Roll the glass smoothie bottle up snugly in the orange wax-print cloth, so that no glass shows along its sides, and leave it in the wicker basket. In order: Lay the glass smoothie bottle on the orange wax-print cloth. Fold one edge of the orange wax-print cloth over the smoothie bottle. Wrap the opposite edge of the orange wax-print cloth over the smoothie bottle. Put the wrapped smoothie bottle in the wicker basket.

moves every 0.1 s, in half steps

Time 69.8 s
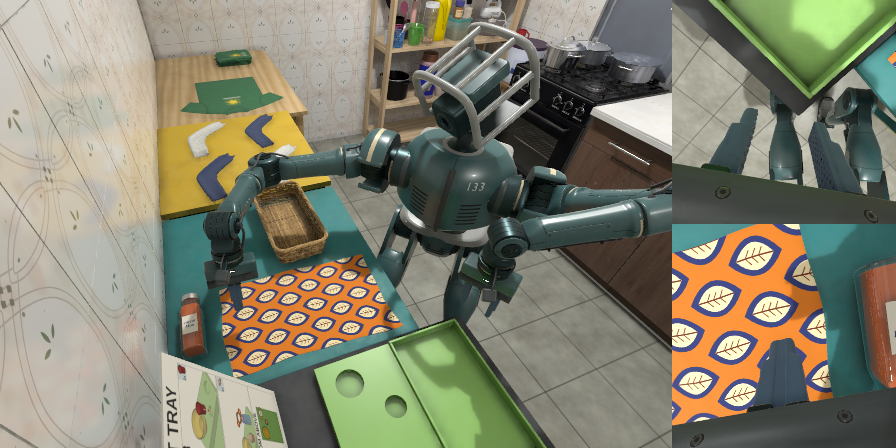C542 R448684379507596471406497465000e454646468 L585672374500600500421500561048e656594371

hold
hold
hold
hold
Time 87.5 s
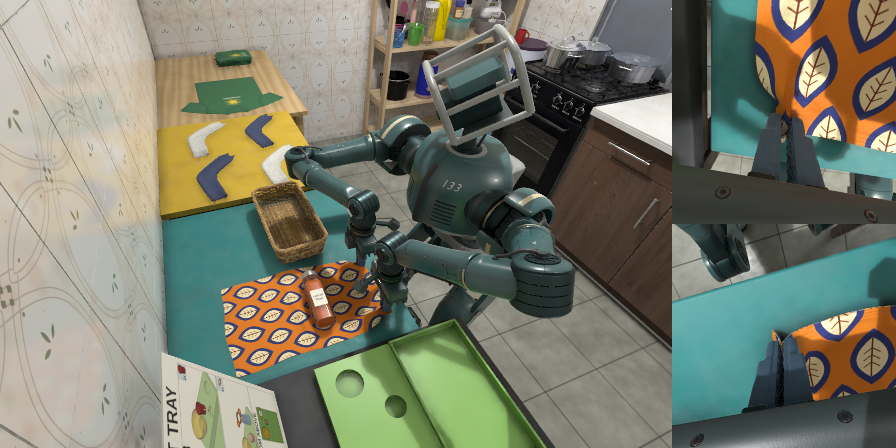C542 R522694426504600502533500406003e478651486 L536694388504600501468501595007e583609340

R441438478505500482500 L436436482505500482500
R427450475506500481500 L422450476507500479500e454498524
R419462472506500481500e496464507 L416462473507500479500e441506531
R413472471506500481500e498466499 L411474470506500481500e431516537
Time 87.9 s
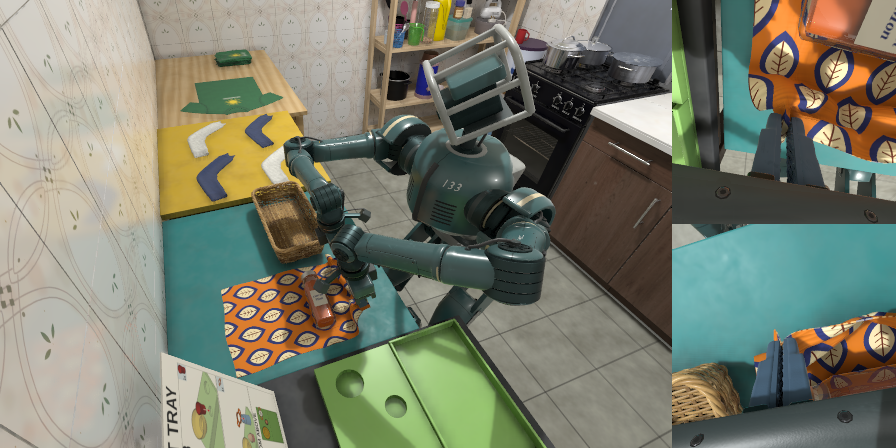C542 R506683421519598507533500405002e477644489 L519683383520598507467500595007e574609345

R413482471506500481500e502474488 L409484469505500482500e426526541
R415492472506500481500e505476475 L409492469505500482500e422536548
R419498472504500484500e508486465 L415498472506500485500e420544556
R429506476505500487500e510488462 L425508474505500487500e427548560
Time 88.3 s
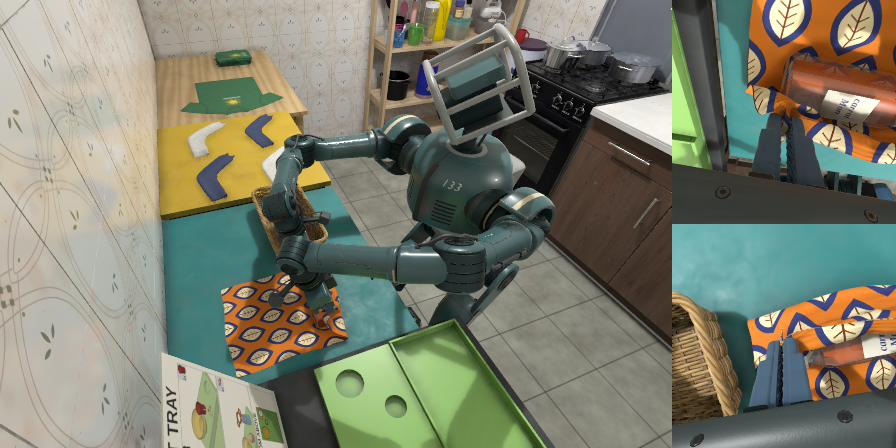C542 R488682414533594511533500406002e478640484 L500681377533594512468499595007e557617356

R437516481505500487500e512492459 L437518478502500488500
R447524484503500490500e512500459 L449528480501500489500
R463540488502500492500 L464544486502500492500
R477544492503500495500 L480548491500500496500
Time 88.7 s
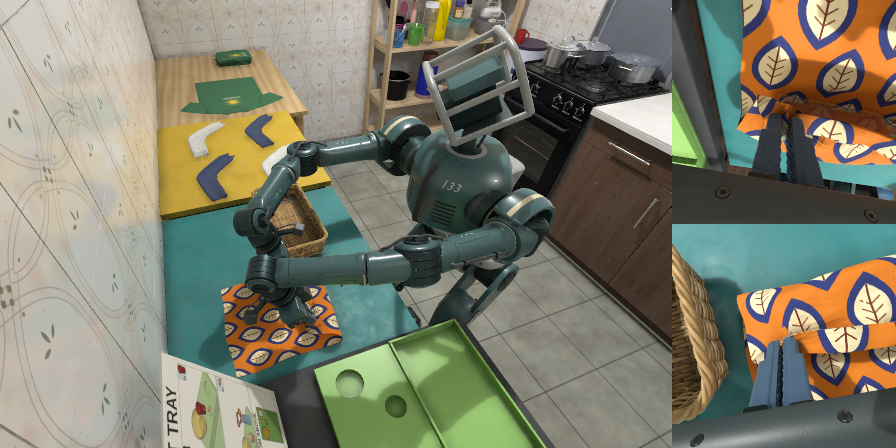C542 R478688411541590514533500406002e480640475 L491689373541590515468499595007e544630369

R490528497 L491528495
R498508499500500500500
hold
hold
hold
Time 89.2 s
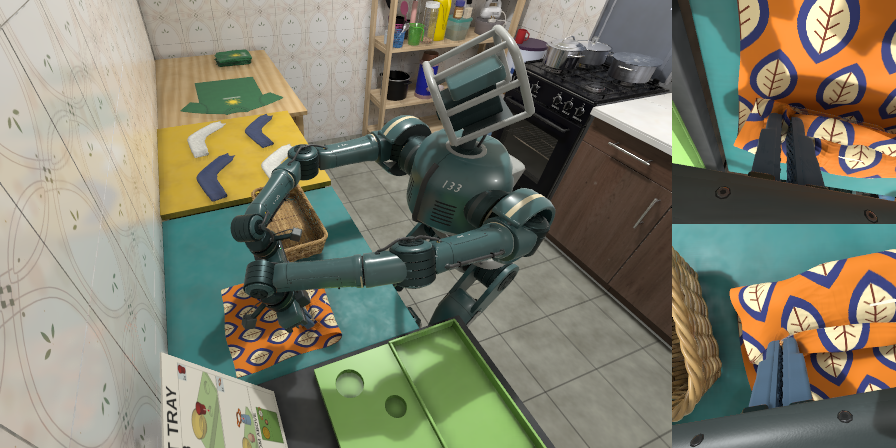C542 R477690411541590514533500406002e481642473 L490691373541590514468500595007e542633371

hold
L498502499
hold
hold
R500500500500500500528 L500502500501500498523
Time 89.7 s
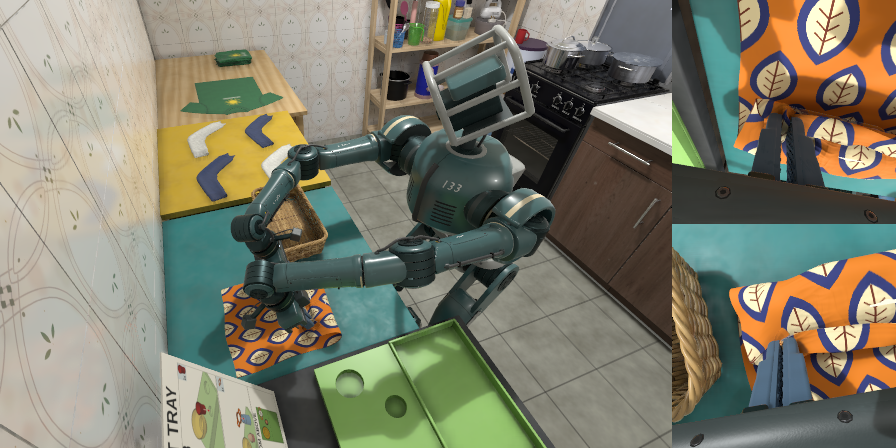C542 R477690411541590514533500406002e481642473 L490691373541590514468500595007e542633371

hold
hold
hold
hold
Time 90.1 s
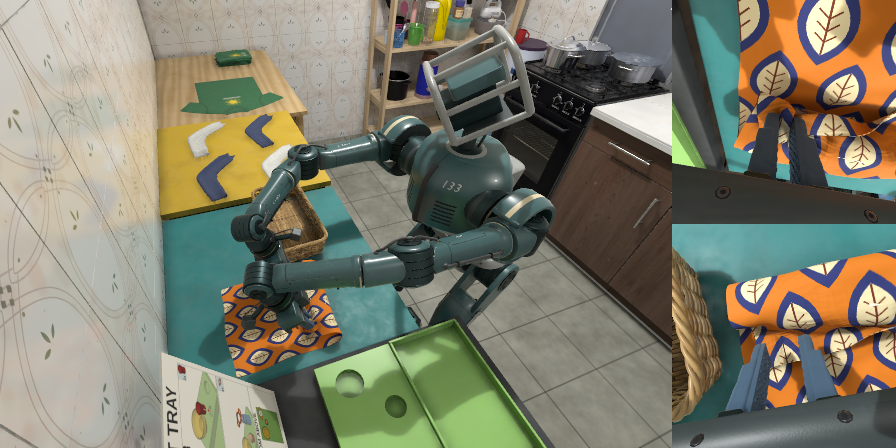C542 R477690411541590514533500406030e481642473 L490691373542590514468500595016e542634372

hold
hold
hold
L498498499499500502500
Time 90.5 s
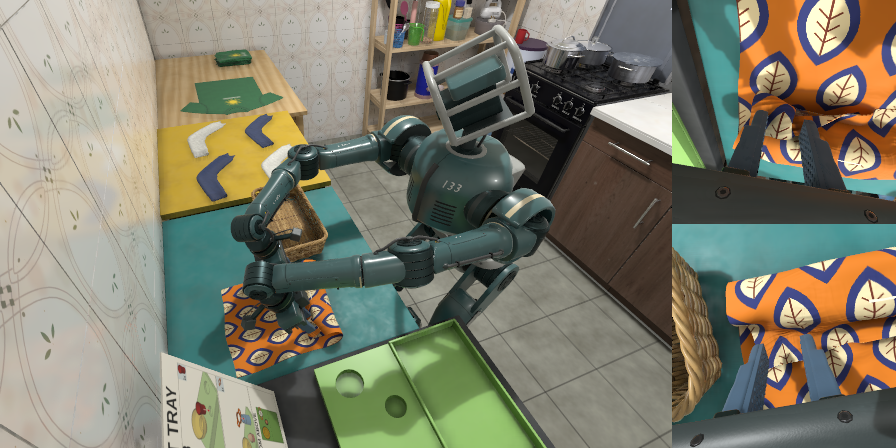C542 R477690411541590514533500406030e481642473 L490691373541590514468500595030e542634372

R492484498497500510500 L490482497496500511500
R481460494492500523503 L483456493492500523500
R471454490488500533500 L474448490489500531503
R462466490487500534507 L465462485490500534507
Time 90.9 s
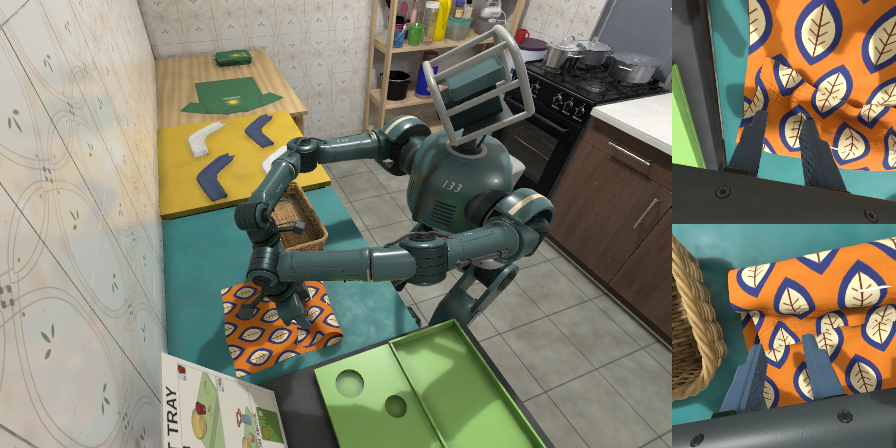C542 R474684410527596509533500406033e480636476 L487684371528596509468500595033e546625367

R453482489488500533500 L455480481489500535500
R449492489490500534505 L451492477489500535505
R447498488489500535500 L449498476490500534500
R445500487487500534505 L449502473488498533505
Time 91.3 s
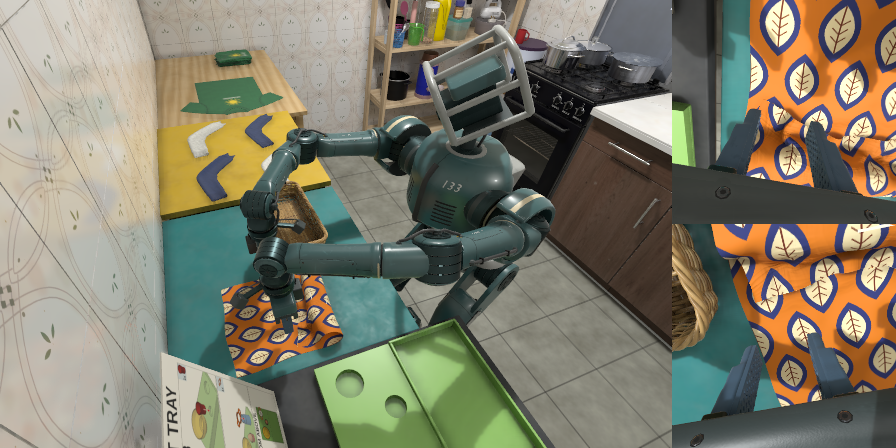C542 R463681407501600501533500405043e480632479 L476681367502600501468500595042e550621363

R447504488488500533500 L449504476487500534500e511486488
R449506489488500533500 L453506478487500534500
R450514487488500533500 L452512480490500534500
R448524486488500533500 L449524480490500534500
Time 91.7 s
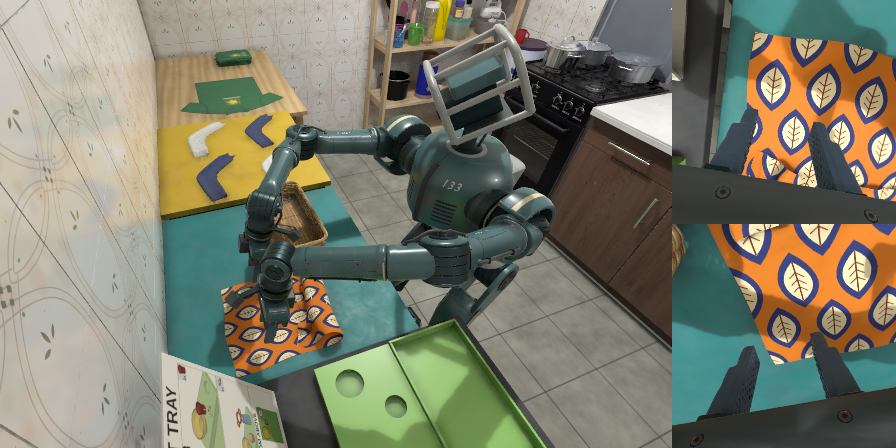C542 R451683404476597492532500405048e479631482 L465683362476597492468500595047e552619360

R449534485488500533500 L449534480490500534500
R452540484489498535500 L453540482488500533500
R469528489493498524500 L467528488492500523500
R489510496497500510500 L488512498
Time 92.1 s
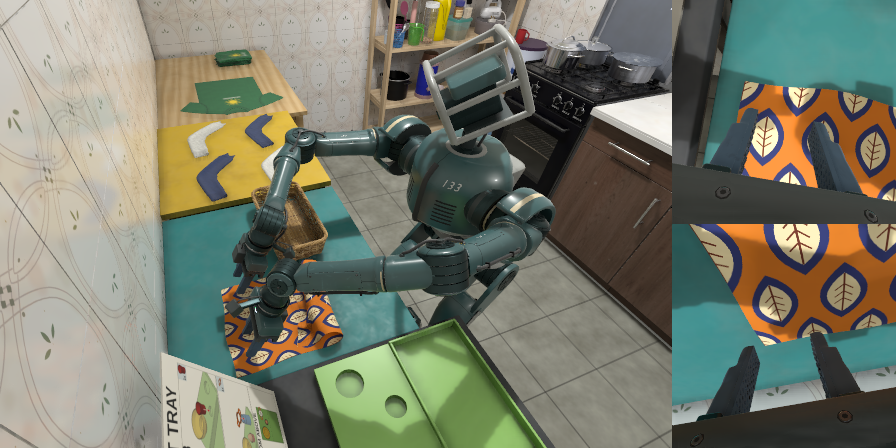C542 R441690401455588485533501406048e478635483 L456690358456588485467500595047e552622359

hold
L500500500499500502500
hold
hold
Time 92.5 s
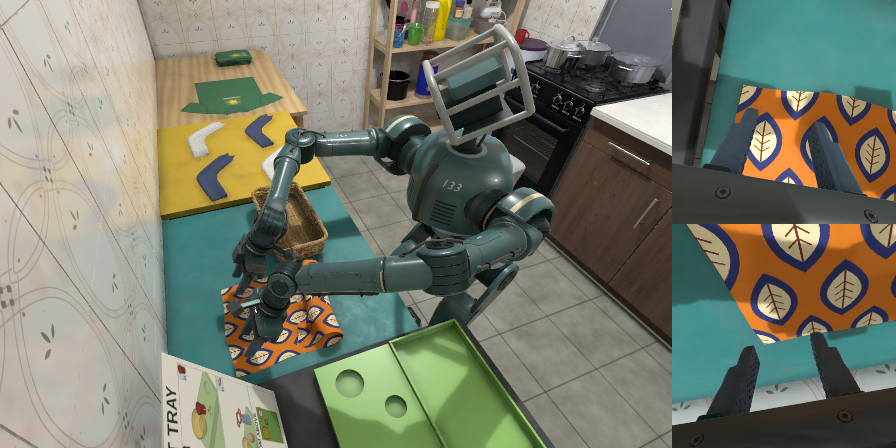C542 R441690401454588485533500405048e478635484 L455690358455588484467500595047e552622359

hold
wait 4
R480514491496500511500 L489514491496498511500
R462528481492500523500 L476528482492496523500e504522489
R463536479491500525500 L474534481492498526500e502532485
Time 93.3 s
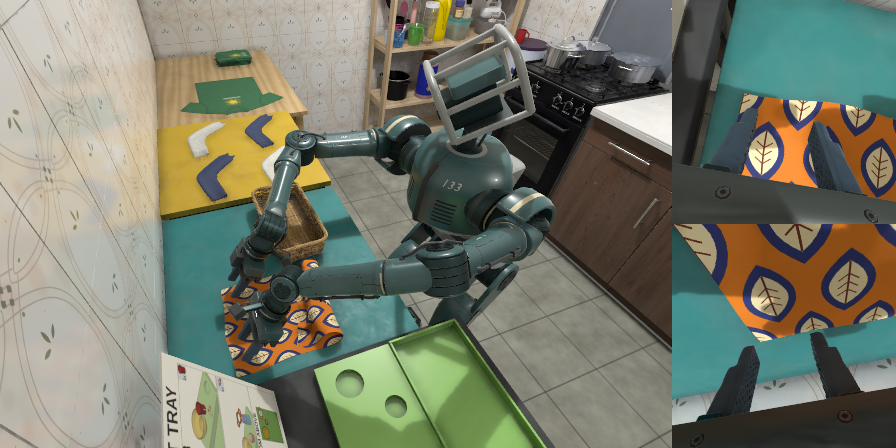C542 R437693399447583482532500405048e478637482 L453693356448583480466501594047e552625358

R470530483493500521500 L480530486494498522500e500530488
R483530493495502513500 L490528494e498526495
R495526497 L496528500498500503500
R500518500 L498516499
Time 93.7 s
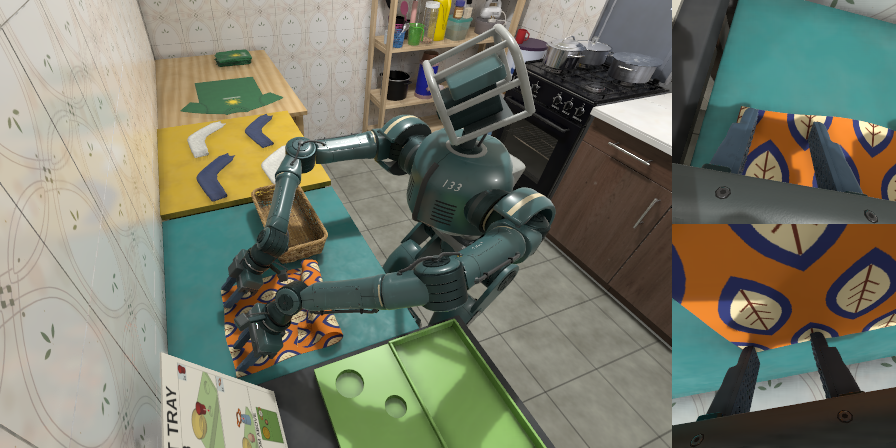C542 R433699397439576479531500405048e479641481 L450699354440576477465500594047e552630356

R502512501501498498490 L500508500500500500489
R501512498501500498490 L498508503
R502512497501500498490 L500508504501500498490
R502512497503500499490 L500508504501500498490
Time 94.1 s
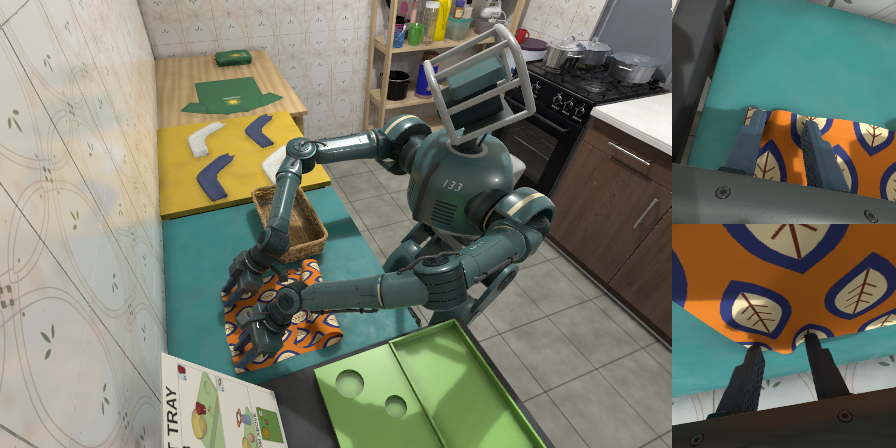C542 R433699396438576479532500405037e479641480 L450699354439576477465500594033e552630356

R502512497502500497490 L499508506501500498490
R502512497502500497490 L498508508501500498490
R502512497501500498490 L498508508501500498490
R501512498501500498491 L498508503501500498492
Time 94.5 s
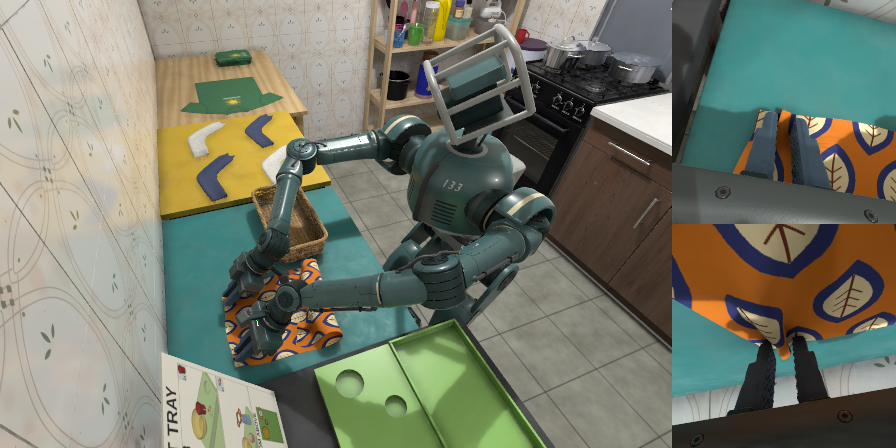C542 R433699395438576479532500405017e479641479 L449699356439576477465500594014e551630357

R501512498502500497491 L498508503501500498493
R501512498502500497495
R501512498501500498495 L501508503501500498495
hold
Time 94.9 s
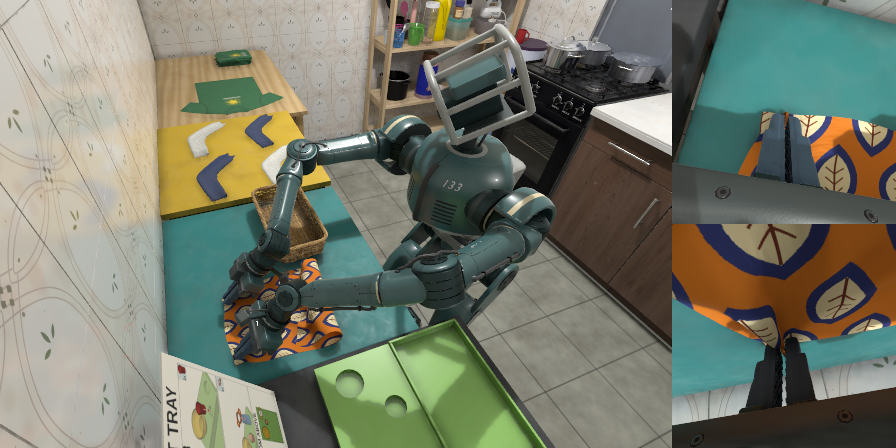C542 R433699395438576479532500405005e479641478 L449699356439576477465500594002e551630357

hold
R509482500503500495500 L508478507502502497500
R522450501505500491500 L518448513502506492500
R541426509505500487500 L538426515505504487500
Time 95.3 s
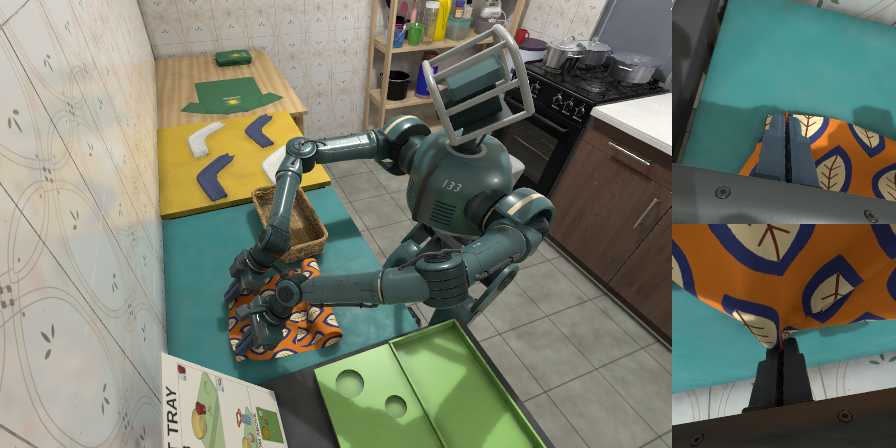C542 R436694395440578480532501405003e479638479 L451694357440578479467500594002e553626356

R563426519505500482500 L559426522505500482500
R575434526505500482500 L573436525505500482500
R583444529505500482500 L582446526505500482500
R588456532506500485500 L590458528504500484500
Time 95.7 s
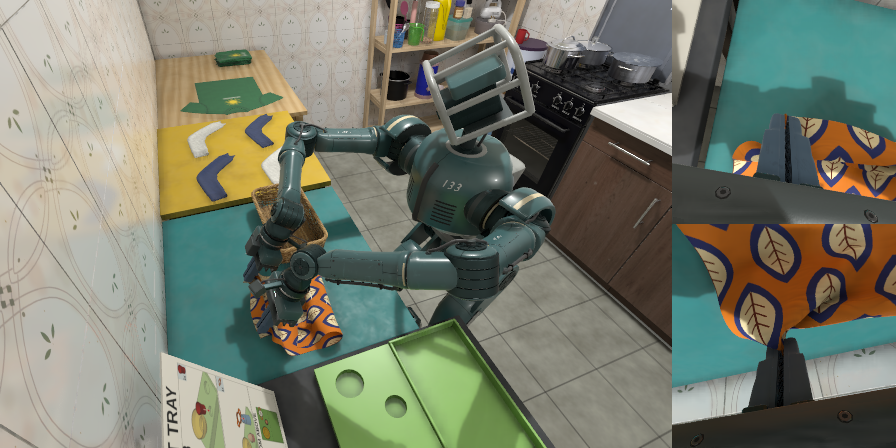C542 R452679400451585483533500405003e479629484 L466680363450585483467500595002e562614351

R592468532504500489500 L593468530505500487500e553454480
R596474534504500489500 L595472531505500487500e557456482
R599476533504500489500 L597476532505500487500e556464483
R597482532504502489500 L597484532505500487500
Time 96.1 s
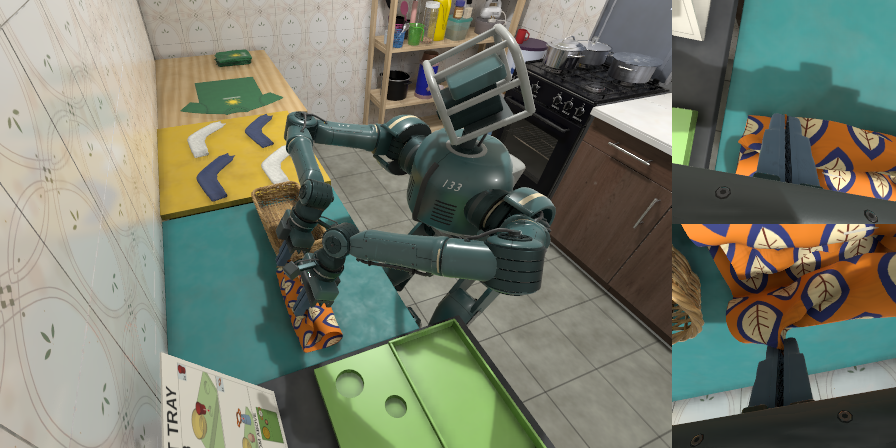C542 R472673407458590485533500406003e479624488 L487673370458590486468500595002e575605347

R597490532504502489500 L598490530502500488500
R599504533504500489500 L597502532503498490500
R599518533503500490500 L595518531503498490500e545488486
R589536530502500492500 L588540527503500490500e532496488
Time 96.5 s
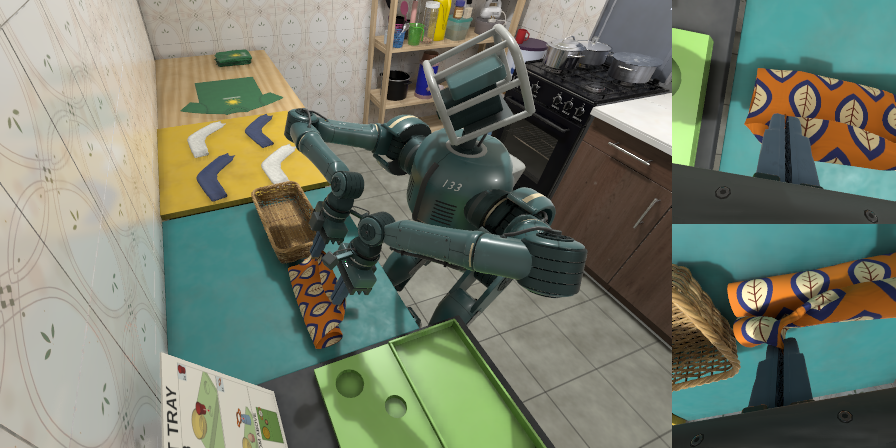C542 R494674414465593488533500405003e479622488 L508673377464593488467500595002e586601343

R575552526502500492500 L574556524502500492500
R554568519 L552566518
R534574510 L531572511
R519578506 L519578506
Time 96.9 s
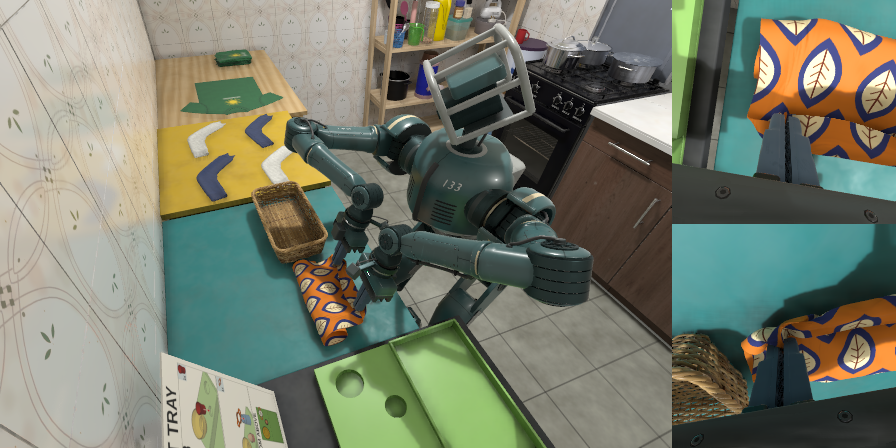C542 R506687418467594489532500405003e479628484 L519687381467594488467500594002e587605341

R511572504 L511572504
R508544502 L506544501
R503514502 Le497516494
L502502501
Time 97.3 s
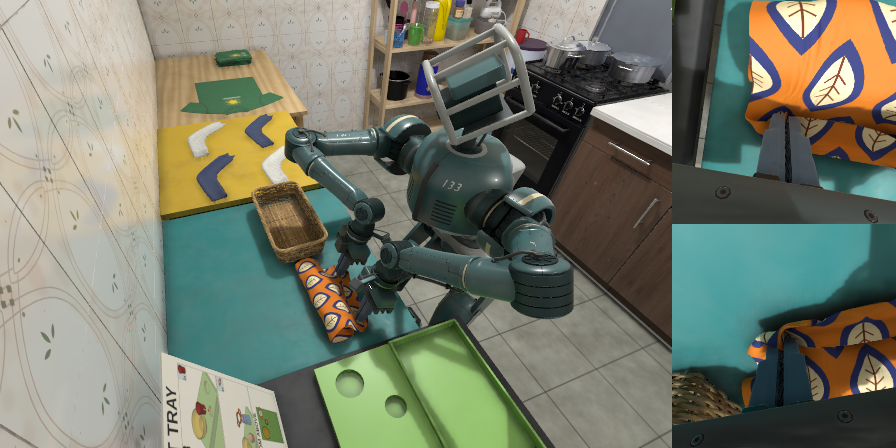C542 R508697419468594489532500405003e478634483 L521697382467594489467500595002e583610339

hold
L500500500
hold
R500500500500500500527 L501500498500500500528
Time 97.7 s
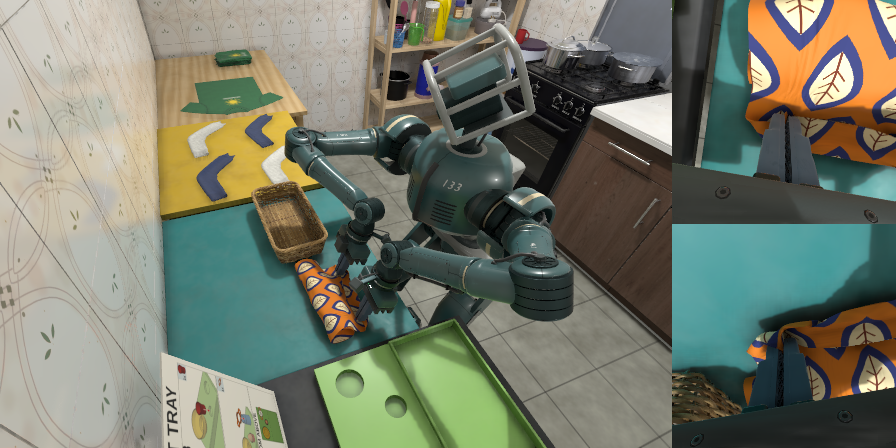C542 R508697419468594489533500405003e478634483 L521697382467594489467500595002e583611339

hold
hold
hold
hold
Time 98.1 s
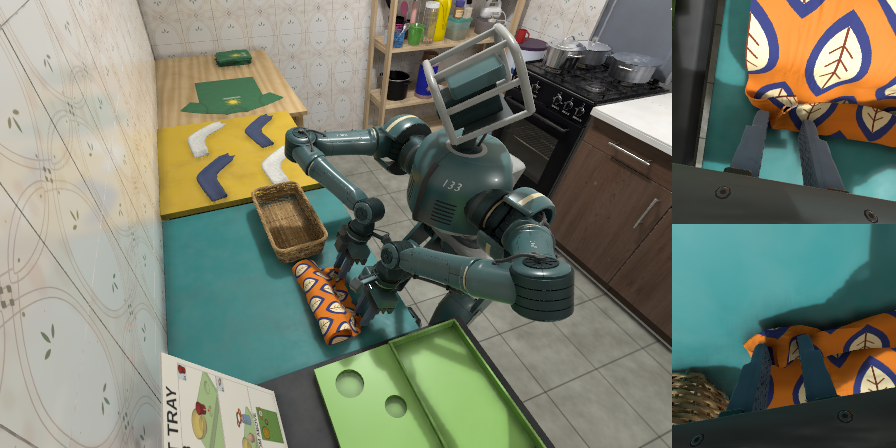C542 R508697419468594489532500405030e478634483 L521697382468594489467500595030e583611339

hold
R500492500500504500500 L500490500
R504458500498516496500 L504452500
R508430502497530494500 L512416500501500498500
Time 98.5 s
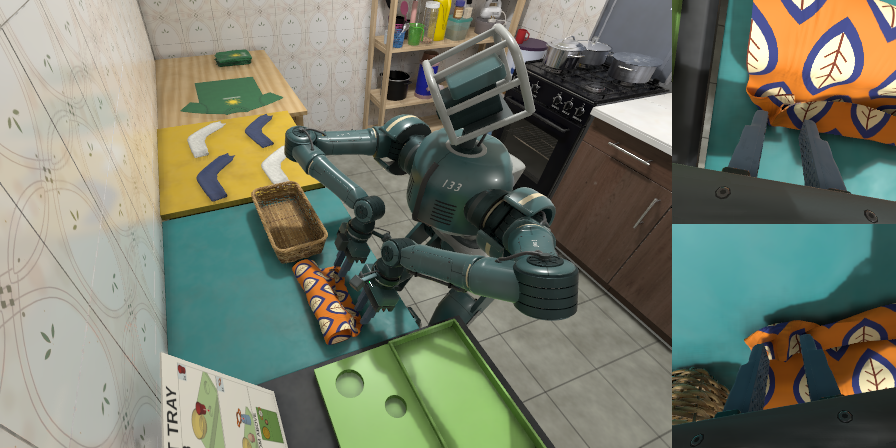C542 R508693419468594490527499404030e479632483 L521693382467594489467500595030e586608339

R504432498498536492503 L521410491503500490500
R497450489496538491508e507474492 L531420478506500481500
R493470484496538491500e505484491 L538430466509500473500
R491484483497536494506e504494489 L543436460511500469500
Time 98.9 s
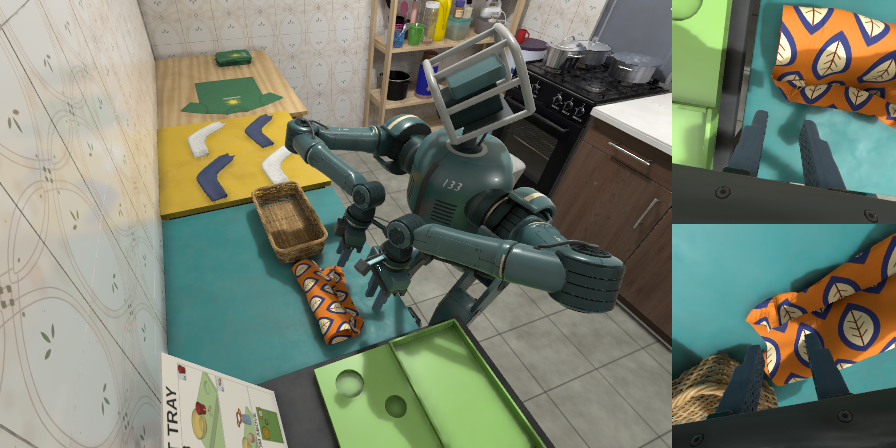C542 R508682418473596496499495400038e480626481 L528674377480598493467500595030e597603338

R488494481497536494500e504498489 L544440458512500467500
R485496478495536493506e504500489 L542446462511500469500
R484496475496536491500e502506488 L525468480506500481500
R484498475496536491506 L507490492
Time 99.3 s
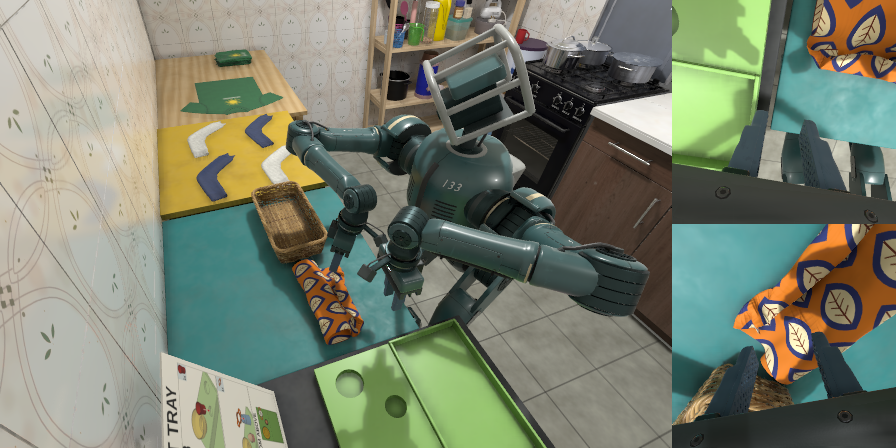C542 R505680413478598500471493405050e481627479 L536663370499600501468499595030e604604337

R486500476495536493500
R486498476495536493506
R486496476495536493500
R484498475495536493506
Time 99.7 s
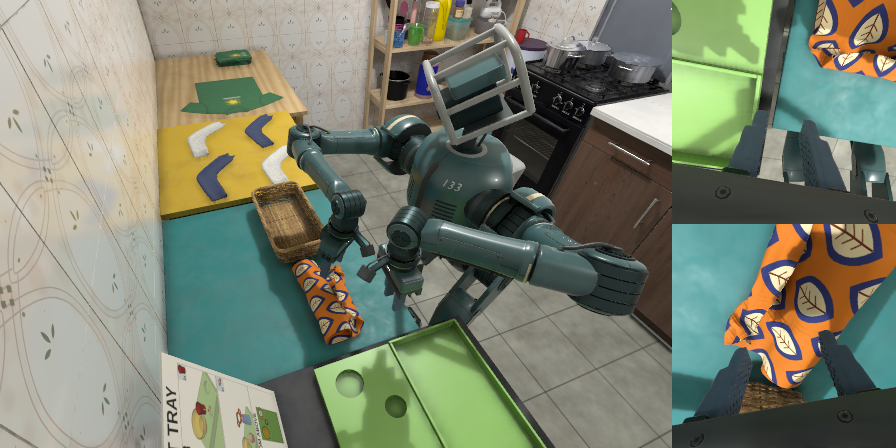C542 R502680407484599502445493417062e481628476 L536663370500600501468499595030e603603337

R484498475495536493500
R484498475495536493506
R486496476496536491500
R486496476496536491506
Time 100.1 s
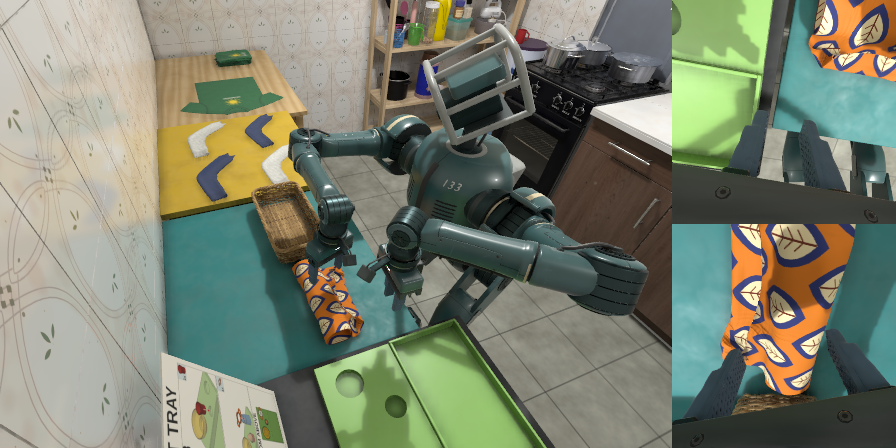C542 R499679402492600502424495436074e482629473 L536663370500600500468500595030e603603337

R484498475497536494500
R485498473497536494506
R485496473495536493500
R486496476495534493500
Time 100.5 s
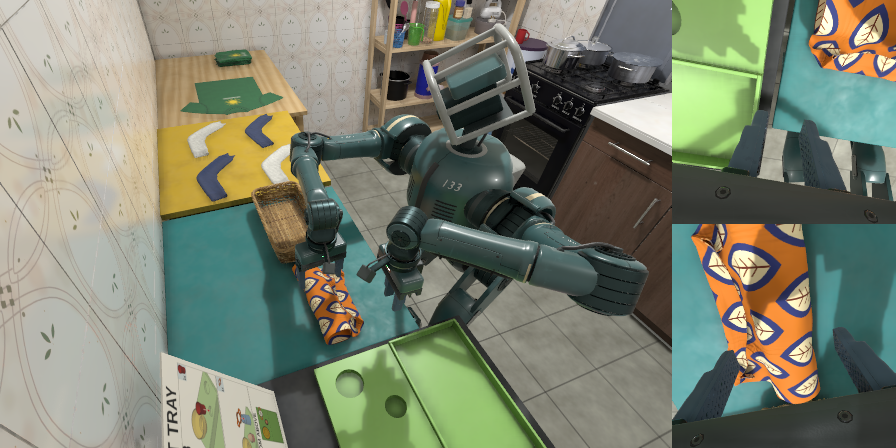C542 R495678396498600501409499460086e484630469 L536663370500600500468500595030e603603337

R492500486498518496500
R498500496
hold
hold
R503536502498494503500
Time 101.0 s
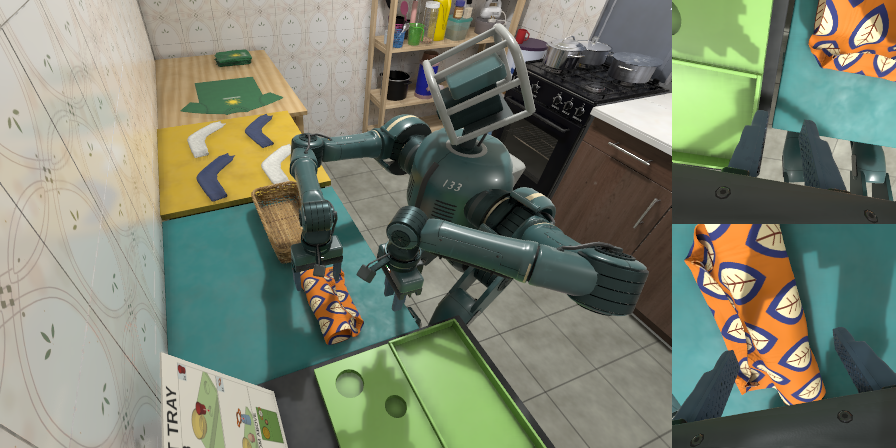C542 R494678394500600500406500467086e484630468 L536663370500600500468500595030e603603337

R508574502496490507500
R506588501
R504582500499496502500
R502564501500498500500
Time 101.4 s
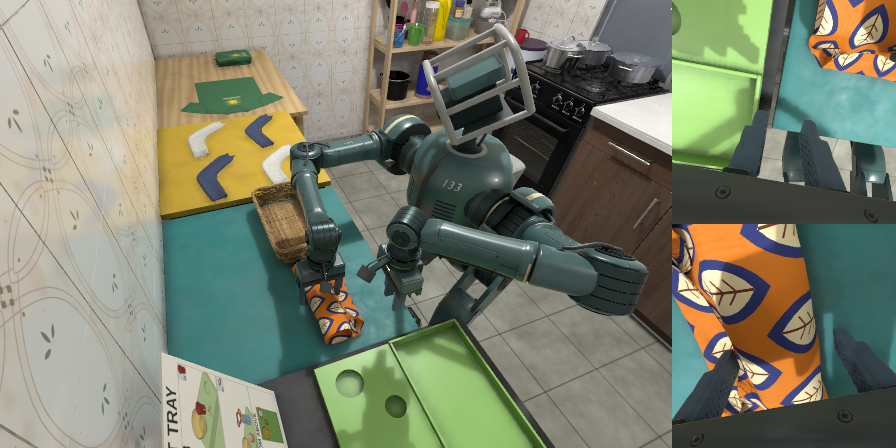C542 R495695394497600498407496462086e483639469 L536663370500600500468500595030e603603337

R502542501
R508520502
R515510506
R517510507
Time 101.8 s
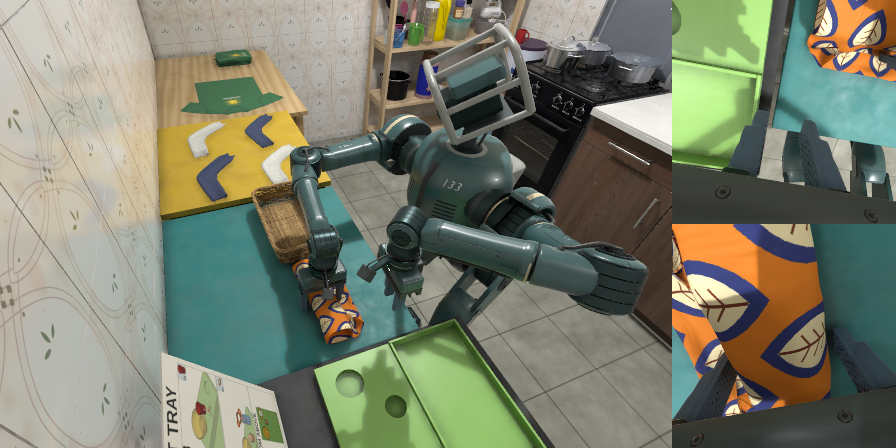C542 R497700395497600498407497462085e483641469 L536663370500600500468500595030e603603337

R517510507
R512510507
L500500500
hold
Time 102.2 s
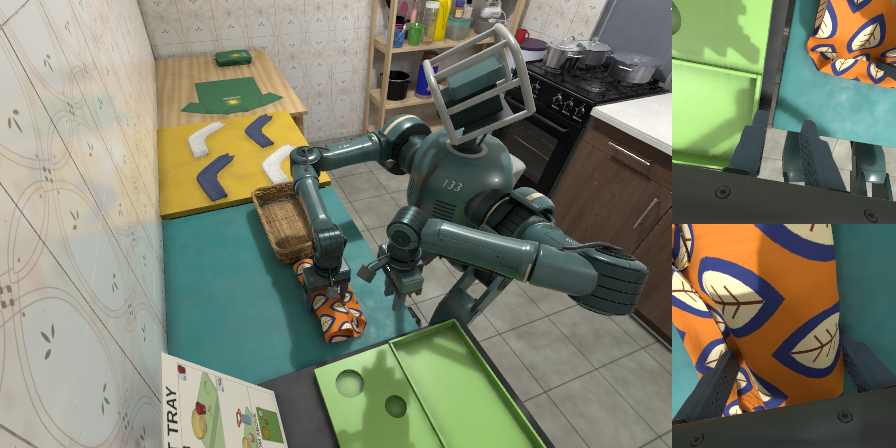C542 R499700396498600498407497462085e483641470 L536664370500600500468500595030e603603337

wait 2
R499508502
R499498502503500499500
R497488501505500496490
R497486498502500497490
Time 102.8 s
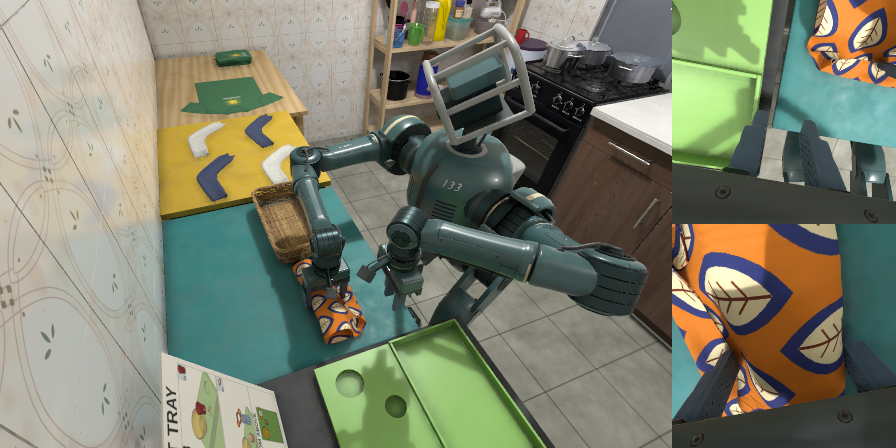C542 R499699396500600500407500463082e483641469 L536664370500600500468500595030e603603337

R498492499500500500490
R500498500499500502460
R500500500500500500460
R500500500500500500490
